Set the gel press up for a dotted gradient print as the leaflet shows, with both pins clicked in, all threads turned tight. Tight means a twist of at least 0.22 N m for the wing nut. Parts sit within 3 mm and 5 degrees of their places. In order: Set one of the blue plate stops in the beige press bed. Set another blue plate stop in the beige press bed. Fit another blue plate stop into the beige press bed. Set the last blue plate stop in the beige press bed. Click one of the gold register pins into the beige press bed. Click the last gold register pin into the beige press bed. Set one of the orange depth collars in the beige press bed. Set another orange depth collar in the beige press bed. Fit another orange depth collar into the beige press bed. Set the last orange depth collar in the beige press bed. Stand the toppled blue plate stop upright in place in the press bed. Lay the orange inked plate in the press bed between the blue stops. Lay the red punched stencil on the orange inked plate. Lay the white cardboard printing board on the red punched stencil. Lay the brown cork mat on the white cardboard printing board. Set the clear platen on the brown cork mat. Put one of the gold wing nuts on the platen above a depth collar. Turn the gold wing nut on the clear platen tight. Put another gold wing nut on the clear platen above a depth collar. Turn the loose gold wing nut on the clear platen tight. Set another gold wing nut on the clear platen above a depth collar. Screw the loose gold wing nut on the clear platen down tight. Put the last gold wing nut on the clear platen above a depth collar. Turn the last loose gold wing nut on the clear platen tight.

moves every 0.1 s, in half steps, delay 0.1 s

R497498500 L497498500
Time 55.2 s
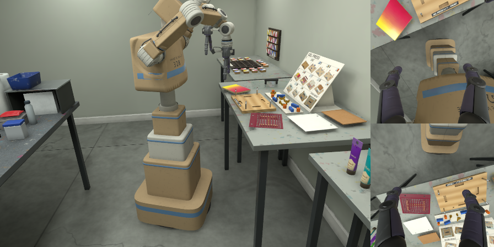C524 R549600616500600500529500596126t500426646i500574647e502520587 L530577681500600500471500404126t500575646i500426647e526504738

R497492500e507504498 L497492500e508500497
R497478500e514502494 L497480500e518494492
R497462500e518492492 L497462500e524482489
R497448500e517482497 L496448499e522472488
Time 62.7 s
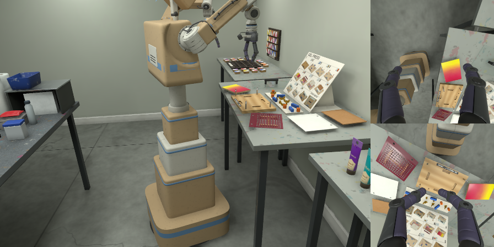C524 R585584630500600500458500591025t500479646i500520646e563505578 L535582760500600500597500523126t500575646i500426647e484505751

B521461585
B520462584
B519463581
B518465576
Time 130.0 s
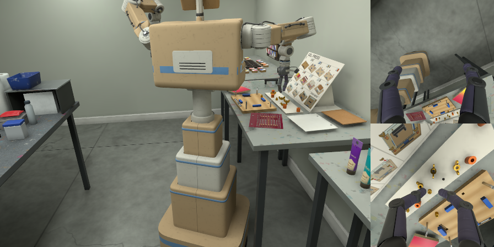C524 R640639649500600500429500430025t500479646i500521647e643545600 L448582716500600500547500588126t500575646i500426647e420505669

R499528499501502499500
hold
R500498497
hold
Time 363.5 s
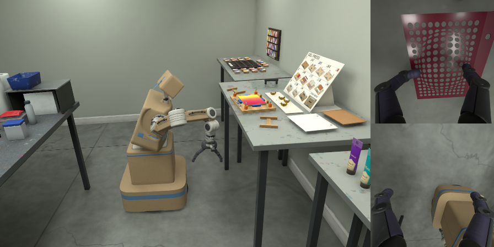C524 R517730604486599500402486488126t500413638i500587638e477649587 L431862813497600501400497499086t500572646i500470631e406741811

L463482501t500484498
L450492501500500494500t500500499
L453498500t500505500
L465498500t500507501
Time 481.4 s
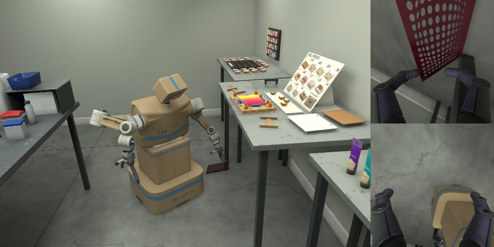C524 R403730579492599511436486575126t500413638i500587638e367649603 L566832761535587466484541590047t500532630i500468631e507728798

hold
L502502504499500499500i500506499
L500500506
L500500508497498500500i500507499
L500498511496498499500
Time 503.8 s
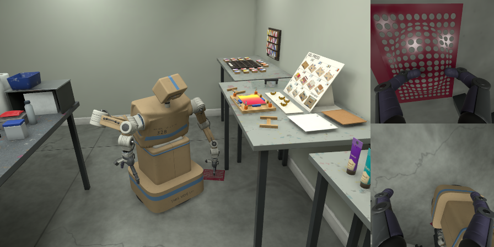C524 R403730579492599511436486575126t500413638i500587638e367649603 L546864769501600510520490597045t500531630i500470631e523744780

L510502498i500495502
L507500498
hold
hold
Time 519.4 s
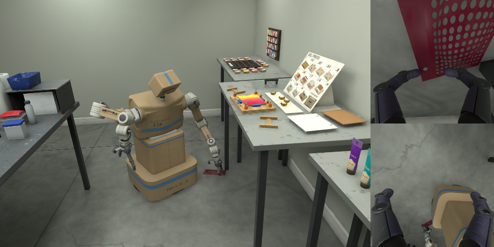C524 R392730614492599511436486575126t500413638i500587638e356649638 L557852747524596489525504597046t500531630i500469630e519751799

L505486510
L505488510497500500500
L505490510
L502490510
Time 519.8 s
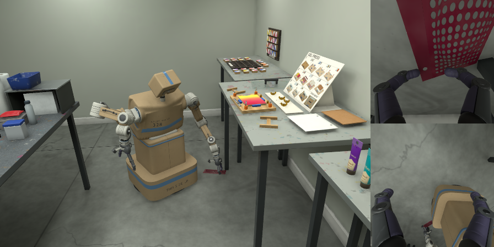C524 R392730614492599511436486575126t500413638i500587638e356649638 L557849748524596487525507597046t500531630i500469630e519750802

L502492507500498500500i500507499
L502496507
L503500506500500500500
L503500506
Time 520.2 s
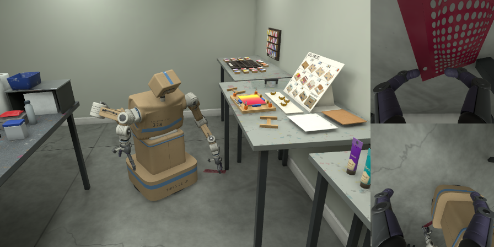C524 R392730614492599511436486575126t500413638i500587638e356649638 L557848748524596486525507597046t500531630i500469631e519750803

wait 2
L503498506
L503494508500498500500
L505492510497498500500
L503490511497500500500
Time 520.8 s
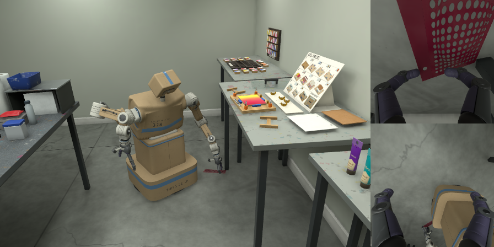C524 R392730614492599511436486575126t500413638i500587638e356649638 L557848748524596486525508596046t500531630i500468631e519749804

L503490511497500500500i500508498
L505490513497500500500
L505490513497500500500
L502488513497500500500
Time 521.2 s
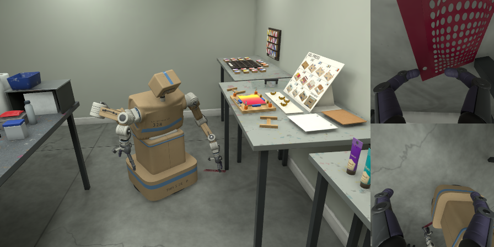C524 R392730614492599511436486575126t500413638i500587638e356649638 L558846749523596483525511596047t500531630i500468631e519748806

L503488514497500500500
L505488513497500500500
L505490513497498500500
L502490513497498500500i500508497
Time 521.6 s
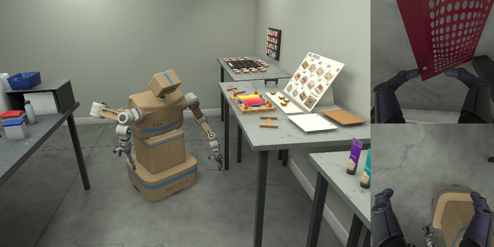C524 R392730614492599511436486575126t500413638i500587638e356649638 L558843751523595480525514596046t500531630i500468631e519746809

L503492511497500500500
L503494511499500501500
L505496510
L502498507500500500500
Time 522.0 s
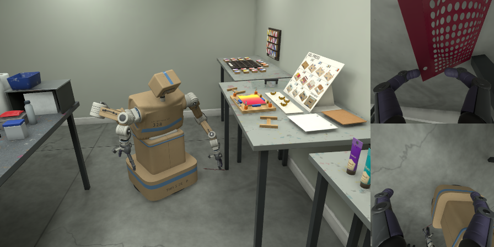C524 R392730614492599511436486575126t500413638i500587638e356649638 L558842752522595478525516595046t500531630i500469630e519745811

Li500507499
hold
L503500506
hold
Li500507499
L503498506
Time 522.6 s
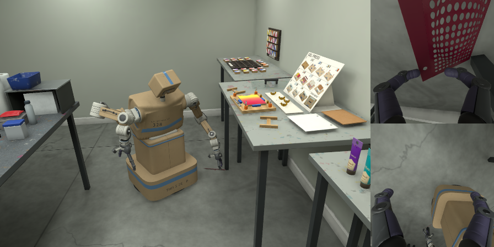C524 R392730614492599511436486575126t500413638i500587638e356649638 L558841752522595478525517595046t500531630i500469630e519745812

L503496508500500500500
L505494510497500500500
L503494511i500507500
L502492513497498500500
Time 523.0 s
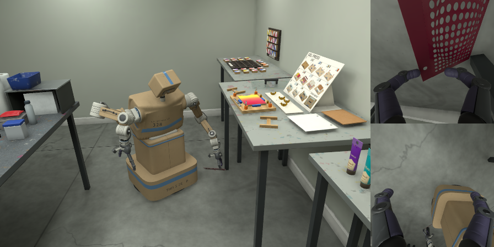C524 R392730614492599511436486575126t500413638i500587638e356649638 L558840753522595476525518595045t500531630i500469630e519744813

L503492514497498500500
L505490513496500502500i500507499
L503492514496500502500
L503492514497500500500
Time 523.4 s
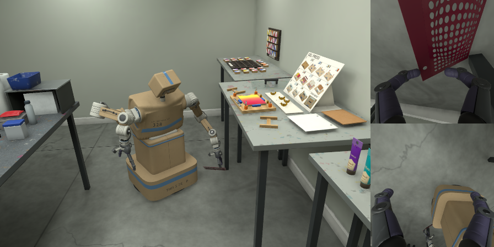C524 R392730614492599511436486575126t500413638i500587638e356649638 L558838754521594473525521594046t500531630i500469631e519742815

L505490515497500500500i500506498
L505492515497500500500
L503492514496500502500
L503494511497498500500i500506498
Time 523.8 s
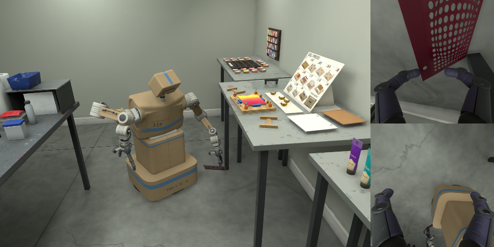C524 R392730614492599511436486575126t500413638i500587638e356649638 L559837756520593470525524594046t500531630i500469631e519740818

L503494511497498500500
hold
L502498507i500505499
hold
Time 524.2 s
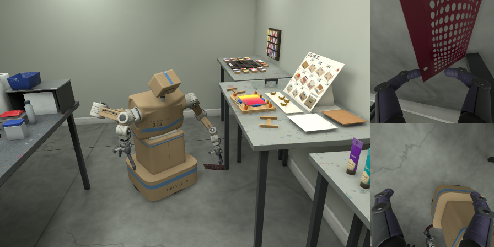C524 R392730614492599511436486575126t500413638i500587638e356649638 L559836758520593469524526593044t500531630i500471630e519739819

Li500503500
hold
Li500502500
hold
L502500504499500499500i500502500
L502498507497500500500
L502498510496500502500i500502500
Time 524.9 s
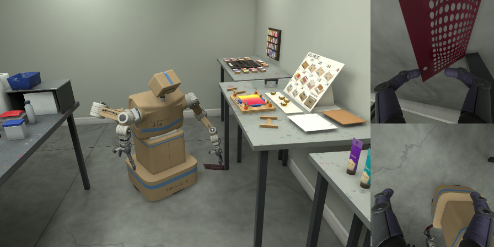C524 R392730614492599511436486575126t500413638i500587638e356649638 L559836758520592468524527593045t500531630i500470630e519739820

L503496511494500500500i500502500
L505494513494500500500
L503494514493500502500
L503494514493500502500
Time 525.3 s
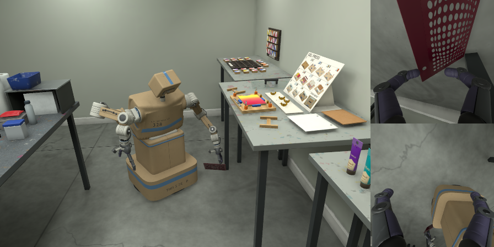C524 R392730614492599511436486575126t500413638i500587638e356649638 L560835760519591464524531592046t500531630i500469631e519737821

L503494514493500502500
L503494514493500502500
L503494514493500502500
L503496514494500500500
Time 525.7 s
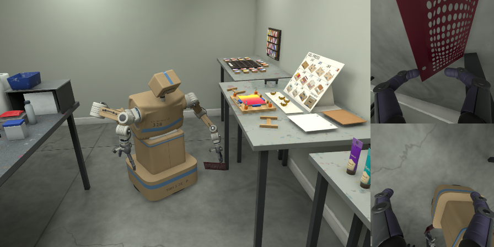C524 R392730614492599511436486575126t500413638i500587638e356649638 L560833762518589459524536590047t500531630i500468631e519735823

L502496513494500500500
L502498513494500500500
L502498510496500502500i500505499
L503498508
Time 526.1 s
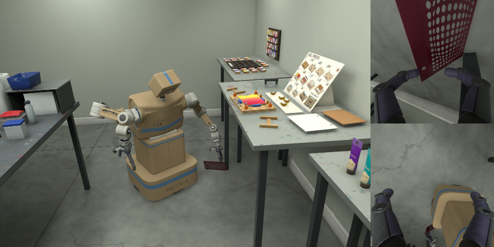C524 R392730614492599511436486575126t500413638i500587638e356649638 L560833764518588455524540588047t500531630i500467631e518734825

hold
L502500504500498500500i500506499
hold
L500502503
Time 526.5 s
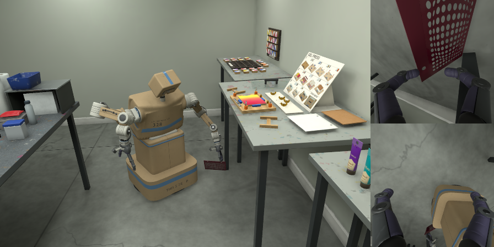C524 R392730614492599511436486575126t500413638i500587638e356649638 L561832764517587455523541588047t500531630i500468630e519733825

L500502503500500500500
Li500506499
Li500507499
L502500504500500500500
L502500507499500499500
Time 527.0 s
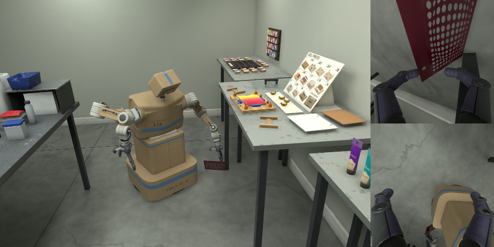C524 R392730614492599511436486575126t500413638i500587638e356649638 L561832764517587454523542588047t500531630i500468630e518733825

L502500510497500500500
L502498513496500502500
L503498514496500502500
L502498515494500500500
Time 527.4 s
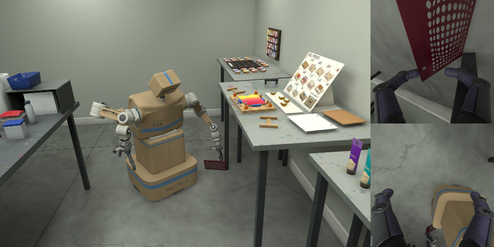C524 R392730614492599511436486575126t500413638i500587638e356649638 L561831766517586451523544586047t500531630i500468630e518733826

L502498515493500502500i500507500
L502498515493500502500
L502498515493500502500
L502498515494498500500i500508499
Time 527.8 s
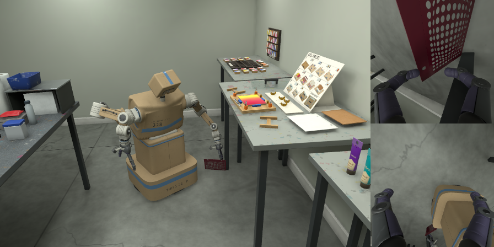C524 R392730614492599511436486575126t500413638i500587638e356649638 L561831768516583447523549584046t500531630i500468631e519731827

L502498515494498500500
L502500513496500502500
L502500513496500502500
L502500513496500502500
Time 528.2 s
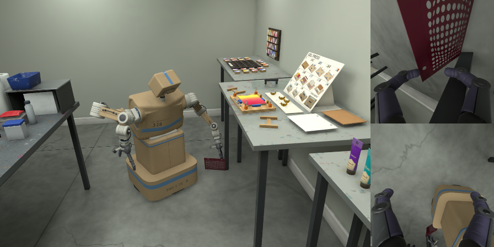C524 R392730614492599511436486575126t500413638i500587638e356649638 L562830770515581443522553582046t500531630i500469631e519731827

hold
Li500506499
L500502503500500500500
hold
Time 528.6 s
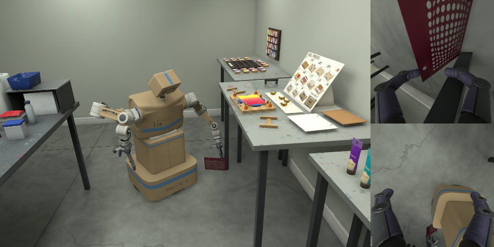C524 R392730614492599511436486575126t500413638i500587638e356649638 L562829771515580442522555581045t500531630i500470630e519730828

hold
Li500505499
hold
L500502503500500500500i500505500
L500502506497500500500i500504500
L500500508
L502500510497500500500
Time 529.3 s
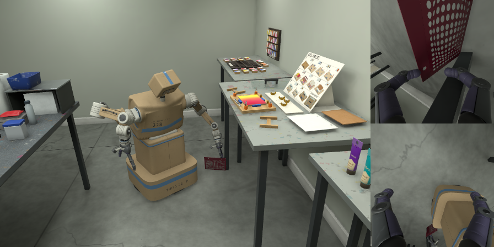C524 R392730614492599511436486575126t500413638i500587638e356649638 L562829772515579441522556580045t500531630i500470630e519730827

L500500511496500502500
L502500513493500502500i500504500
L502500513
L502500513494500500500
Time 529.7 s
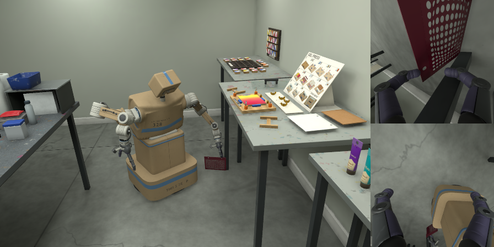C524 R392730614492599511436486575126t500413638i500587638e356649638 L563829774514577438522559578045t500531630i500470630e520730827

L502500513494500500500
L502502513493500502500
L500502511
L500500511496500502500i500503500
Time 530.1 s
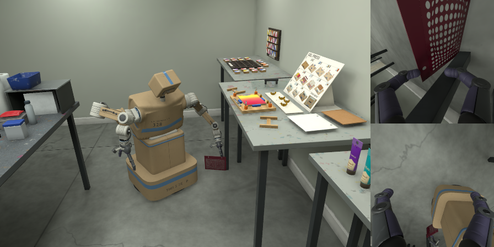C524 R392730614492599511436486575126t500413638i500587638e356649638 L563829776513574434521563575046t500531630i500469631e521730827

L500500511496500502500
L500502508494500500500
L500502506
hold
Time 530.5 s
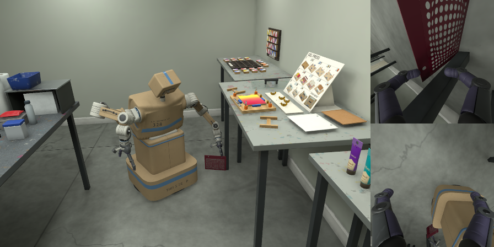C524 R392730614492599511436486575126t500413638i500587638e356649638 L563829778513572432520566573046t500531630i500469631e522730826

hold
hold
L497502503
L497502503500500500500i500504499
L494502503
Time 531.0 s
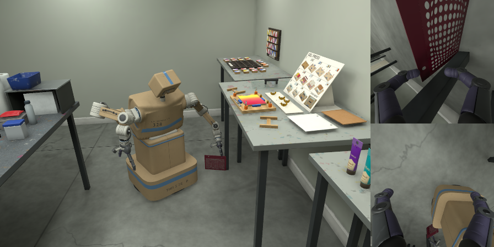C524 R392730614492599511436486575126t500413638i500587638e356649638 L563829778513571431521566572046t500531630i500468631e522730826

L493502505
L490502505500500500500
L490502505499500501500
L490502505
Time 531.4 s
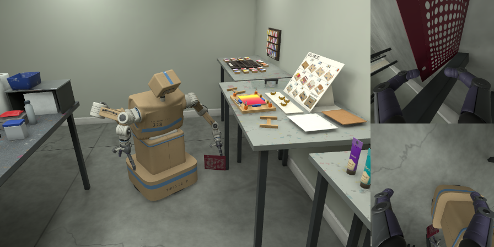C524 R392730614492599511436486575126t500413638i500587638e356649638 L562829779513571431520567572046t500531630i500469630e522730826

L493502505
L492502503499500499500
L490502505
L490502505
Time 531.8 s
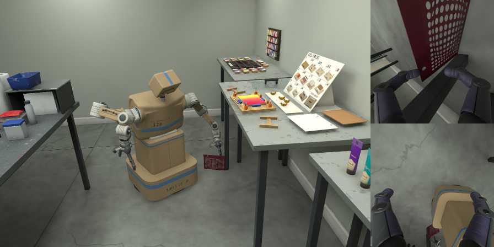C524 R392730614492599511436486575126t500413638i500587638e356649638 L561829780513570430520568571046t500531630i500468630e521730826

L490502505499500501500i500505500
L492502503
L493500505
L494502503i500505500
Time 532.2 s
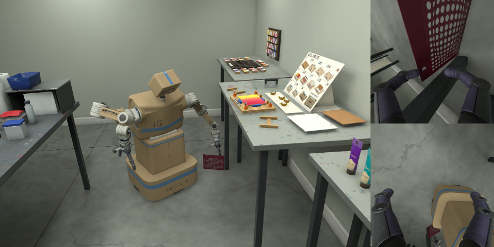C524 R392730614492599511436486575126t500413638i500587638e356649638 L560829780512569429520569570046t500531630i500469630e521731827

hold
hold
hold
L497502503500500500500
L497502506499500499500
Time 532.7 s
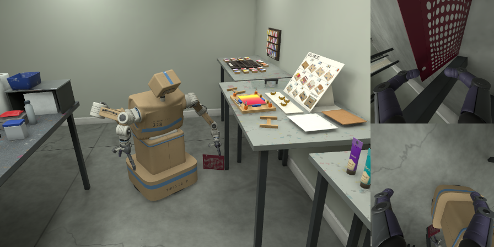C524 R392730614492599511436486575126t500413638i500587638e356649638 L559829781512569429520569570046t500531630i500469631e520730827

L498502509
L499502510497500500500
L499502513
L499502513497500500500
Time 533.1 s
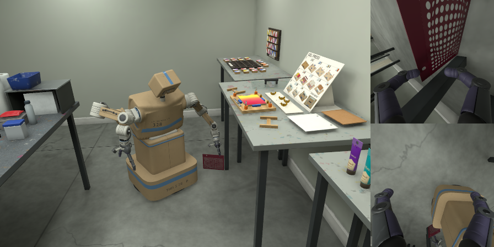C524 R392730614492599511436486575126t500413638i500587638e356649638 L559829782512568427520570569046t500531630i500469631e521731826

L498502511497500500500
L499502510497500500500
L499502510499500501500
L500502508499500501500
